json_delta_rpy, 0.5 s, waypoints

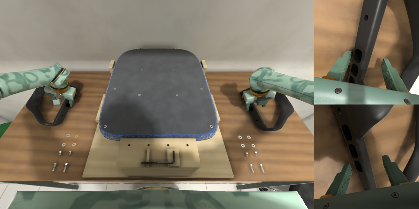R 512 -500 843, -1 -41 -91, 0 -91 41, 60. L 535 488 841, 0 41 -91, -1 91 41, 59. Base. Head 0 54. Camera 131 0 1387, 58 0 -81, 0 -100 0

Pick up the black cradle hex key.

{"right": {"position": {"x": -9.0, "y": 13.1, "z": 76.7}, "rotation": {"roll": 12.6, "pitch": -0.5, "yaw": -2.5}}, "left": {"position": {"x": -5.6, "y": -6.2, "z": 55.8}, "rotation": {"roll": -10.5, "pitch": 0.4, "yaw": -0.6}}}
